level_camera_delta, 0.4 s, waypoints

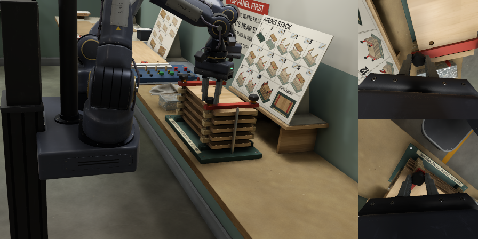R 129 415 1274, -1 100 0, -86 0 51, 30. L 191 415 1557, 0 100 0, -100 0 -1, 29. Base. Camera 606, 3 36 93, 100 -8 0

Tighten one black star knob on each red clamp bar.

R501500500500504499470 L501500501500579499471
